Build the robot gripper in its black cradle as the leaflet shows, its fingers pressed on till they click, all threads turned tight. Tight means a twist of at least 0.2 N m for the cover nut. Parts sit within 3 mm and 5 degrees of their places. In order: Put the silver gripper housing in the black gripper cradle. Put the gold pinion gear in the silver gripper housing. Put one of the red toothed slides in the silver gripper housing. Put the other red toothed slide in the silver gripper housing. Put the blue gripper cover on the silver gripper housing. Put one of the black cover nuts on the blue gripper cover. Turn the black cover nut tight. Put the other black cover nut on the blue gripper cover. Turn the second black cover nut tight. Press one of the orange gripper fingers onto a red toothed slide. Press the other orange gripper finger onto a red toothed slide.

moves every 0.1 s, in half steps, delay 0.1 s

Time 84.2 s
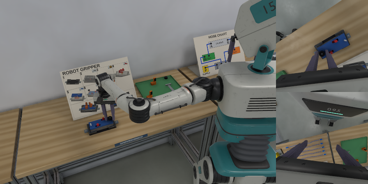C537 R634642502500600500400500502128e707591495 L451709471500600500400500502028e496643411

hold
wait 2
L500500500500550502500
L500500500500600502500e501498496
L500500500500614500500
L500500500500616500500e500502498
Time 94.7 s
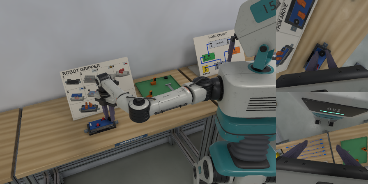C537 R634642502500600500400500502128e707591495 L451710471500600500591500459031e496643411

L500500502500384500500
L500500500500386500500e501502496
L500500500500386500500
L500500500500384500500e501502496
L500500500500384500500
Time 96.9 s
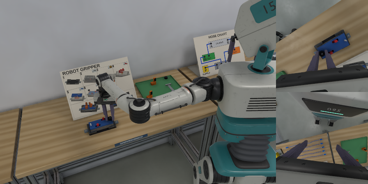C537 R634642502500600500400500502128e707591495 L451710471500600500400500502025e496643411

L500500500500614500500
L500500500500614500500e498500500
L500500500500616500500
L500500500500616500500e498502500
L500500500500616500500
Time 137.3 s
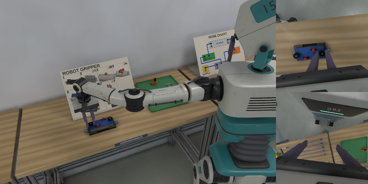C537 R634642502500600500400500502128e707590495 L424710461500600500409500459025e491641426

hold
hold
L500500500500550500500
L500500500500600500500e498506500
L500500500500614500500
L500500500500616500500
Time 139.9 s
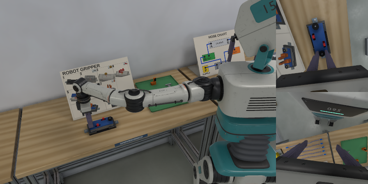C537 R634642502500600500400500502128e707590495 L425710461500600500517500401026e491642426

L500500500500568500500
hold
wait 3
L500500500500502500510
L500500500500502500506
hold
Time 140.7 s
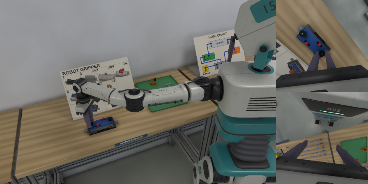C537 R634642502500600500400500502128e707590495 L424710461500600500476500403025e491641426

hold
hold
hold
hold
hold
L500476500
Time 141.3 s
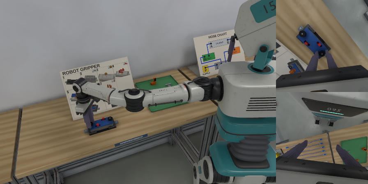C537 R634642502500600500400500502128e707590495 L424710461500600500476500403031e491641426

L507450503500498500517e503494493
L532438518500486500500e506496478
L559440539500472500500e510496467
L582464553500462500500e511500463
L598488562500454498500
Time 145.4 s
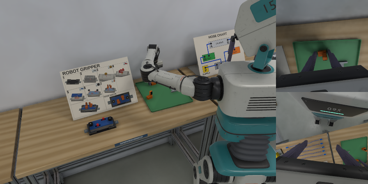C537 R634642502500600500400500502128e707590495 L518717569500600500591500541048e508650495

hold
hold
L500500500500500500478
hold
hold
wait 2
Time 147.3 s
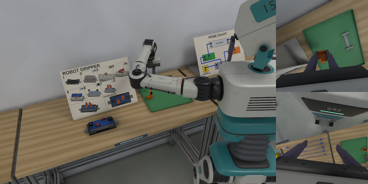C537 R634642502500600500400500502128e707590495 L509697542499600502600501504035e494644472

L435502391496548499500
L426502397498548498500
L421500402500548498500e495492397
L415500405498546500500e502502408
L412502410498546500500e510500418
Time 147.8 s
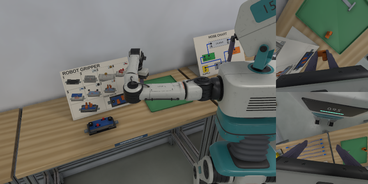C537 R634642502500600500400500502128e707590495 L487698510500600501589500455035e489641435

L409502414498546500500e512498428
L405500415498544502500
L404500418500544502500
L404500420500544502500
L406500417498544502500
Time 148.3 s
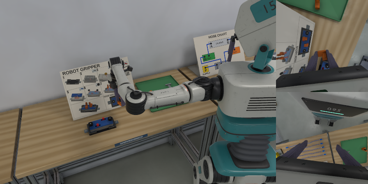C537 R634642502500600500400500502128e707590495 L463698489501600501565500424035e492640421

L408500419498544502500
L419506431498538502500e502506491
L436512446498530502500
L463520471498518502500
L488524492
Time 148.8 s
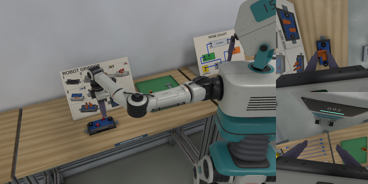C537 R633642502500600500400500502128e707590495 L442700470500600500536500407035e494640417

L498522502
L500518502
hold
hold
hold
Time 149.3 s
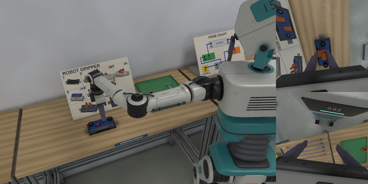C537 R634642502500600500400500502128e707590495 L441704470500600500535500406035e494641416

L500500502
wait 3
L500502500
L500506500
L500510500
L500512500
L502510500
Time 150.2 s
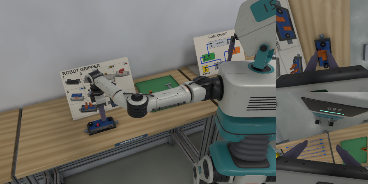C537 R634642502500600500400500502128e707590495 L441706470500600500535500406035e494641416

L502510500
L500510500
L498510500
L500512500
L500512500
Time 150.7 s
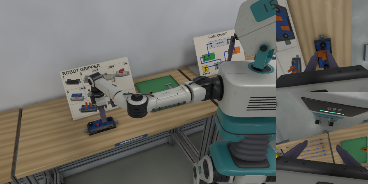C537 R634642502500600500400500502128e707590495 L441709470500600500535500406035e494641416

L500512500
L500516500
L500522500
L500524500
L500526500
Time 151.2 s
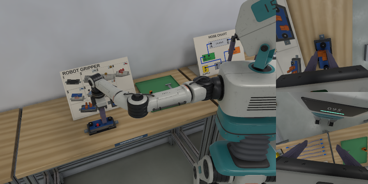C537 R634642502500600500400500502128e707590495 L441709470499600501535501406035e494641416

L496504501500500500500
L498504500500500498500
hold
hold
hold
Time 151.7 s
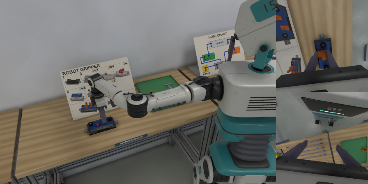C537 R634642502500600500400500502128e707590495 L441709470499600500535501406035e494641416

hold
L502504498500502498500
L503504495500502498510
hold
hold
hold
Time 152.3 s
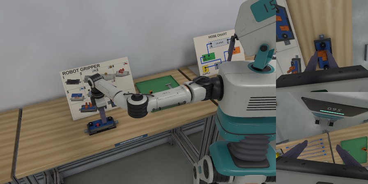C537 R634642502500600500400500502128e707590495 L441709470500600501534501406037e494641416

hold
L500500500
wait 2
L500476500
L500446500500500500503
L502414500500498500500
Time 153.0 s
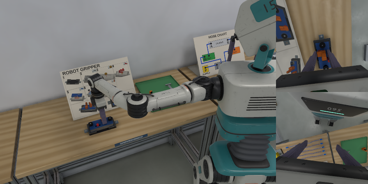C537 R633642502500600500400500502128e707590495 L441708470500600500534500406045e494640416

L510398508500492500500e496488511
L540424535498470500500e496486511
L572460565498446500500e498480511
L588486580500434498500e495486517
L594498581500428498500e492504522
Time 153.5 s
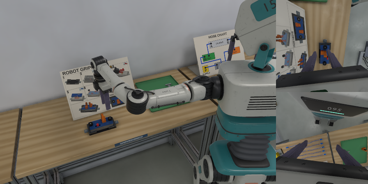C537 R634642502500600500400500502128e707590495 L450687477499600500555500416048e494636418

L594500583500426498500
L595502585502428498500
L597502584502428498500
L594500583500428498500
L594500583500428500500
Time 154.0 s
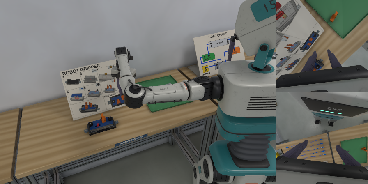C537 R634642502500600500400500502128e707589495 L476687500500600500596500471048e491636428

L594500583502426500500
L594500581502426498500
L589504578500430498500
L570526563500444500500
L550548543502460500500
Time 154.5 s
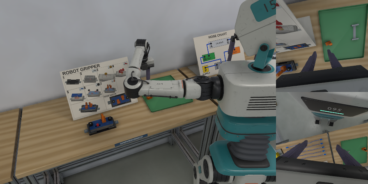C537 R634642502500600500400500502128e707589495 L502687523500600499592500539048e489641452

L525556521502480500500
L506550507
L500530500
hold
hold
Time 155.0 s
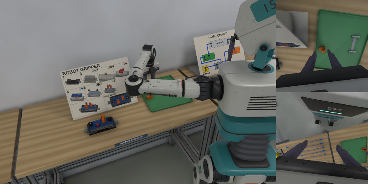C537 R634642502500600500400500502128e707590495 L509700529500600500583500555048e490643457

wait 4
L500500502
hold
hold
hold
L500518500
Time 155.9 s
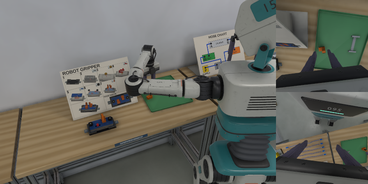C537 R634642502500600500400500502128e707590495 L509700529500600500584500555048e490643457

L498538502
L498546500
L500548500
L500544500
L500538500
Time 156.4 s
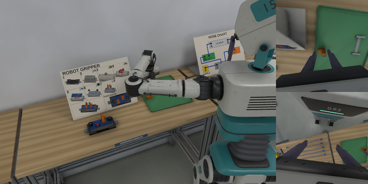C537 R634642502500600500400500502128e707590495 L509709529500600500584500555048e490644456

L500526500
L500512500
hold
hold
L500500500500500500478
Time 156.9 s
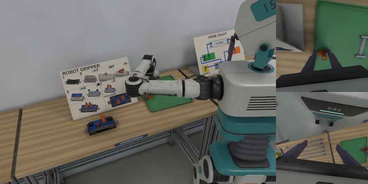C537 R634642502500600500400500502128e707590495 L509715529500600500584500555048e490645456

hold
hold
hold
hold
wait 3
L500476500
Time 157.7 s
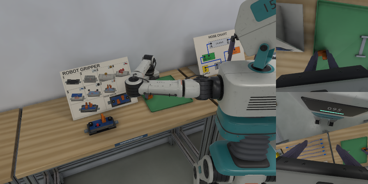C537 R634642502500600500400500502128e707590495 L509715529500600500584500555035e490645456

L500448500
L497420496500498500500
L490402490500494500500
L465408470500482500500
L441428449498470498500
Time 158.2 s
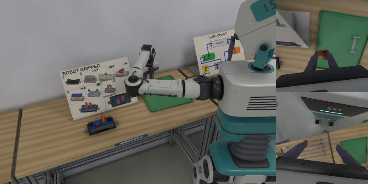C537 R634642502500600500400500502128e707590495 L507696527500600501581500558035e490643455

L423460432498462498500
L413488424498456500500e498484419
L410498420500454500500e504490420
L410500420500454500500
L410502420498454500500
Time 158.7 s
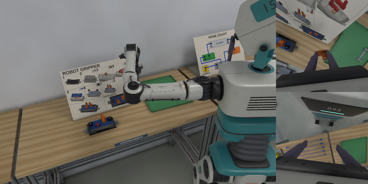C537 R634642502500600500400500502128e707590495 L484688507501600501552499585035e489638436

L410500420498454502500
L410500420498454502500
L410500420500454500500
L411500422500454500500e510498469
L410500420498454502500e508502478
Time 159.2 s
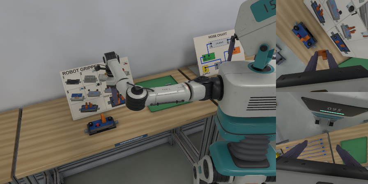C537 R634642502500600500400500502128e707590495 L459688485501600500509499600035e493634420

L410500420498454502500
L413502424498456502500
L426512438498462502500
L443524452498472502500
L468540472498484502500
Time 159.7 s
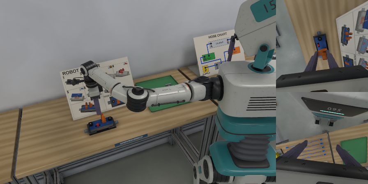C537 R634642502500600500400500502128e707590495 L437690465501600500469500595035e494633418

L488550490
L496542499500498502500
L500528502e498510498
L500520502e500510498
L500516502e502506498
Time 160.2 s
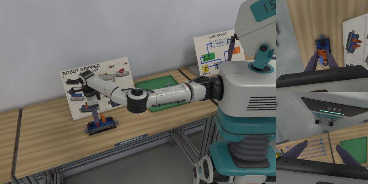C537 R634642502500600500400500502128e707590495 L434701462500600500464500593035e494635417

hold
L500502500
hold
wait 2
L500502500
L500506500500502500500
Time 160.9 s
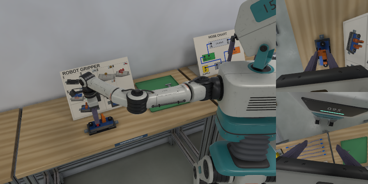C537 R634642502500600500400500502128e707590495 L433703462500600500464500593035e494636417

L500510498
L500510498
L500510500
L500510500
L500512500
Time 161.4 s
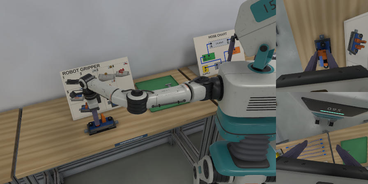C537 R634642502500600500400500502128e707590495 L433705462500600500465500594035e494637417

L500512500
L500510502
L500510500
L500514500
L500518500
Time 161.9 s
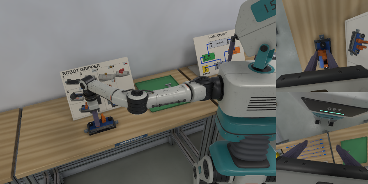C537 R634642502500600500400500502128e707590495 L433707462499600500465499594035e494637417

L500522500
L500526500
L500528500
L498504500
hold
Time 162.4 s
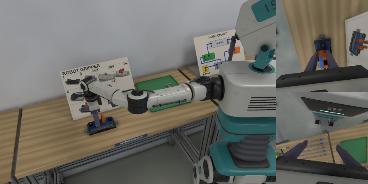C537 R634642502500600500400500502128e707590495 L434708462500600500465499594035e494637417

hold
hold
hold
hold
L500498502
L500498502500500500510
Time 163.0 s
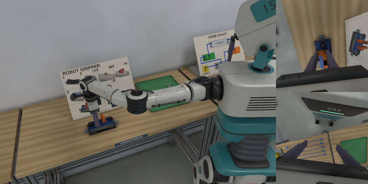C537 R634642502500600500400500502128e707590495 L433708462500600500465500594035e494637417

hold
L500500502
hold
L500500500
hold
hold
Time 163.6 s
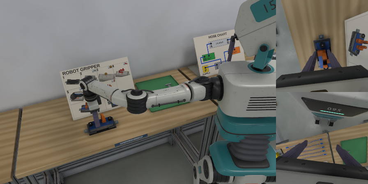C537 R634642502500600500400500502128e707590495 L433708463500600500465500594045e494637418

L500478500
L500454500
L500430500
L497416496
L489424476
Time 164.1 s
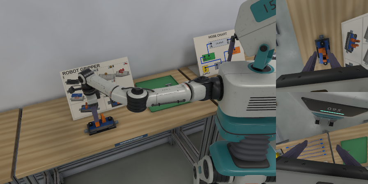C537 R634642502500600500400500502128e707590495 L433696463500600500465500594045e494634418

L476440454500500500540e499490504
L466464433500500500540e497494505
L462488424500500498540e501494506
L468496435498500500540e497498507
L477498456498500500540
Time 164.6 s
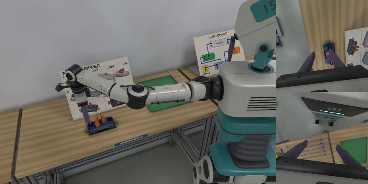C537 R634642502500600500400500502128e707590495 L425685447501600501465500594073e494631419

L487500476498500500540
L496500493498500502540
L500500498500500502540
L500500498500500500540
L500500500500500500524
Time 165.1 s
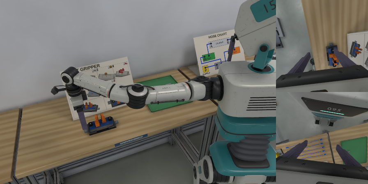C537 R634642502500600500400500502128e707590495 L423684442500600500465500594115e493631420

hold
hold
hold
hold
hold
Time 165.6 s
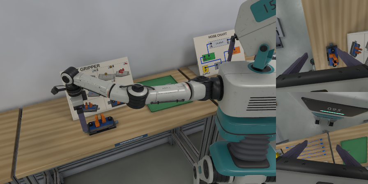C537 R634642502500600500400500502128e707590495 L423684443500600500465500594128e493631420

hold
hold
hold
hold
hold
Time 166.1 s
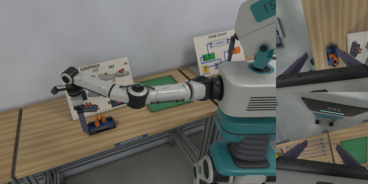C537 R634642502500600500400500502128e707590495 L423684443500600500465500594128e493631420

hold
hold
hold
hold
hold
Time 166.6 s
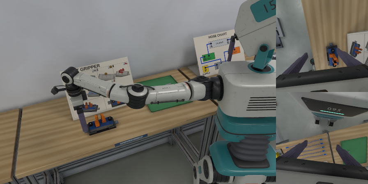C537 R634642502500600500400500502128e707590495 L423684443500600500465500594128e493631420

done
